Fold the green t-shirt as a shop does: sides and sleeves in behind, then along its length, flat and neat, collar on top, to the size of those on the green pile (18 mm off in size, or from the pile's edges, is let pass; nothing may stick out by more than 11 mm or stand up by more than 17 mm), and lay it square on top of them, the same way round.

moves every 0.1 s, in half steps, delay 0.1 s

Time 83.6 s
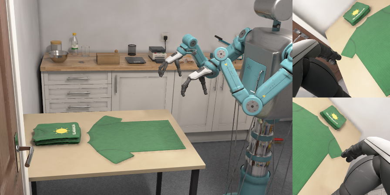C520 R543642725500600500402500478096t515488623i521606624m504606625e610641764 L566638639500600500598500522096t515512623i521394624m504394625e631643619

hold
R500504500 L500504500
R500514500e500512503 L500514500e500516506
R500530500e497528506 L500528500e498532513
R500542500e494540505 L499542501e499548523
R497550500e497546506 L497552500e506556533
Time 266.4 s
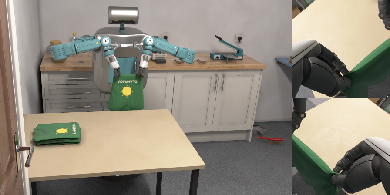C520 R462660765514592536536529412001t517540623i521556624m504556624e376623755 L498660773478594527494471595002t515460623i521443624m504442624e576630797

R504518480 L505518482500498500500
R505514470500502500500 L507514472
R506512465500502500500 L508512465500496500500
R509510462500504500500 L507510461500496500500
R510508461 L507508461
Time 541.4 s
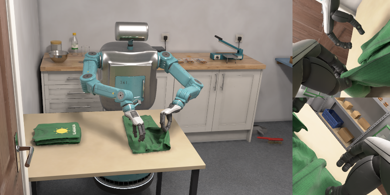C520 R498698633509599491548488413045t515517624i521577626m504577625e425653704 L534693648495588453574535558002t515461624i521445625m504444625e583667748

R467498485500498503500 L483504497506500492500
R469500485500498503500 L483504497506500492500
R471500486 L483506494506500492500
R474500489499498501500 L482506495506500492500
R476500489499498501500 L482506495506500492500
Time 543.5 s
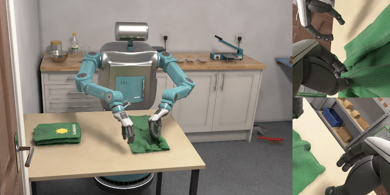C520 R487698627506599490551488415045t515517624i521577626m504577625e420652704 L523700644512593466578512561002t515461624i521445625m504444625e569662738

L504492502496508498500t500493498i500505498m500503499
L507490505494512497500
L507488505493514495500t500493498
L506488503493516495500
L506488503493518495500
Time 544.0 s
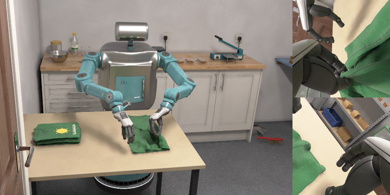C520 R487698627506599490551488415045t515517624i521577626m504577625e420652704 L524698645511591461584513553000t515459624i521446625m504446625e571662739

L507490502493520493500
L506492503490520493500
L503494503490522493500i499506498
L501496501492522494500
L500498500495522494500
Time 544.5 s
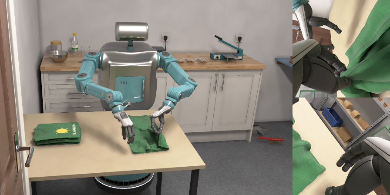C520 R487698627506599490551488415045t515517624i521577626m504577625e420652704 L526695645509587452593511536000t515459624i521445625m504446625e573662740

L499500501495524494500
L497502500496526496500m500502500
L497504497496524496500
L496504496497522494500
L493504495497522494500
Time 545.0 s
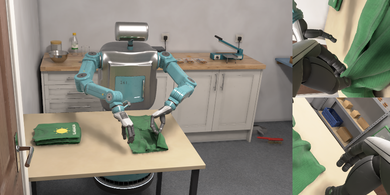C520 R487699627506599490551488415045t515517624i521577626m504577625e420652704 L525696645502585447599507515000t515459624i521446625m504447625e570661738

L492506497497520494500m500501499
L492508497497518497500
L493508495497514497500
L494506497497512497500
hold
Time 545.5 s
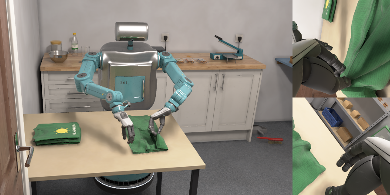C520 R487699627506599490551488415045t515517624i521577626m504577625e420652704 L523697644496584445600504499000t515459624i521446625m504447625e564660735

L499500499
hold
hold
hold
L500500500500502500500
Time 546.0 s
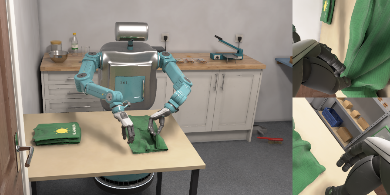C520 R487699627506599490551488415045t515517624i521577626m504577625e420652704 L522697644496583445600503497000t515459624i521446625m504447625e564660735

L499502501
L494506500
L493510498500500497500
L490512498
L490512498497498497500
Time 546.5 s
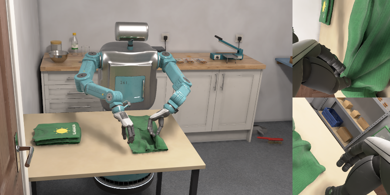C520 R487699627506599490551488415045t515517624i521577626m504577625e420652704 L521699643496583445600502496000t515459624i521446625m504447625e563660735

L492514500
L494514500499500499500
L494516500500500497500e499498499
L494516500503496497500e499498499
L499514501504494499500e496500498
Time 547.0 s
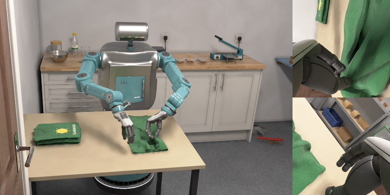C520 R487699627506599490551488415045t515517624i521577626m504577625e419652704 L520703643499583445600500498000t515459624i521446625m504447625e562661735

L499512501506494500500e493502498
L500512500506494500500
L500514500506494500500
L500512500506494500500
R500498500 L500512500506496500500
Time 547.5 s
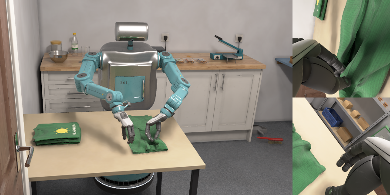C520 R487699627506599490551488415045t515517624i521577626m504577625e420652704 L519706644502586449600500503000t515459624i521446625m504447625e560662734

L500510500506496500500
L500508500503496500500
L500506500503496500500
L500506500
hold
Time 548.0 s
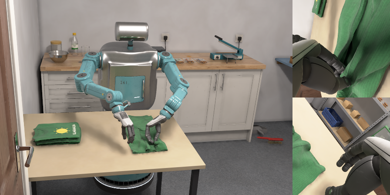C520 R487698627506599490551488415045t515517624i521577626m504577625e420652704 L519708644503588452600500506000t515459624i521446625m504447625e559662734

hold
hold
R498498513501498501500t500495500i500505500m500505500 L497500500t501495498i500504498m500500499
R495498527501494501500 L493498498t500503500i500498500m500494501
R492496535501494501500 L490496498t500511500i500490500m500488501
R491496538503494500500t500498500 L490496498t500514501i500488500m500488501
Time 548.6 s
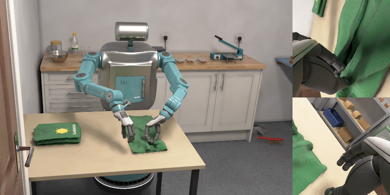C520 R486698631506599490554489416053t515513624i521581626m504581625e415652704 L518708644503588452600500506002t515461624i521444625m504443625e558662734

R494496541503492500500 L492498497i500490500m500492500
R494496544501492501500 L493498498
R494496546501490501500 L494498500
R494496549503490503500e466492504 L497498500
R497496552504490502500 L500494500501496501500
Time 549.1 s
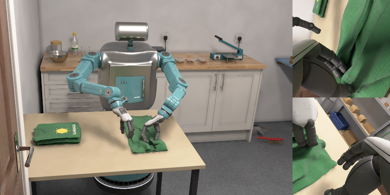C520 R484697642506599492560490420055t515512624i521582626m504582625e406652706 L517708643503588452600500506025t515473625i521433625m504433625e557661733

R498496554504490502500 L499486501501494501500
R498496554504490502500 L500480503501492501500
R498498554503488503500 L500478503501492501500
R501498554503488503500 L503478500501490501500
R502500552504488502500 L503478500500490503500
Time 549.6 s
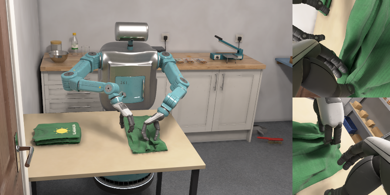C520 R484696656504600495567493426055t515512624i521582626m504582625e399652707 L517704644505588453599501512026t515473625i521433625m504433625e560660734

R507498551504486502500 L501482501500488503500
R505500550503486503500 L503486500500488503500
R509500548501486501500e491494502 L503492500501486504500
R514502550501484501500 L504498499501484504500
R521502549501484501500 L507502496501484504500
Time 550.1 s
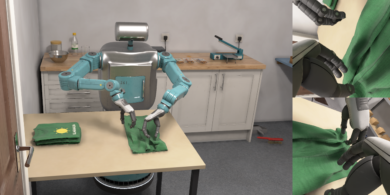C520 R486696669503600497576495435055t515512624i521582626m504582625e396652708 L517700644508589454597504524026t515473625i521433625m504433625e564660735

R524506549503484503500 L510500493501484504500
R527506546501484501500 L510500490501484504500
R528506545501484501500 L513500488501484504500
R531506542501486501500 L515500486501484504500
R534506540501486501500 L516500485500484503500e501492499
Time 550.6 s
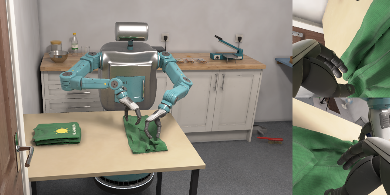C520 R492697682502600498584497446055t515512624i521582626m504582625e400653707 L520700642511590457592507538026t515473625i521433625m504433625e564660735

R535508538501486501500 L516500482500484503500e499490499
R534508537501486501500 L518500481500484506500
R534508534501488501500 L518502481500486506500
R533508530501490501500 L519502482500488503500
R530508527501490501500 L518502484501488501500
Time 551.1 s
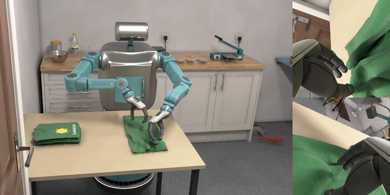C520 R501699691501600499590499456055t515512624i521582626m504582625e407654706 L525700637513590459586511550026t515473625i521433625m504433625e563659734

R527506524500490500500 L515500484500488503500
R527506521500492500500 L513500485500490503500
R523506516500494500500e521498497 L512502486500492503500
R515504510501496501500 L509502492
hold
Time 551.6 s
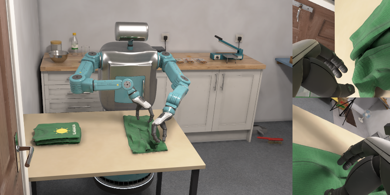C520 R508701696500600500593500463055t515512624i521582626m504582625e413655705 L529701633514591460581512557026t515473625i521433625m504433625e560658733

hold
hold
R500504500 L500502500499502499500
R500508500 L501502499499504499500
R500512500 L503504497497506497500
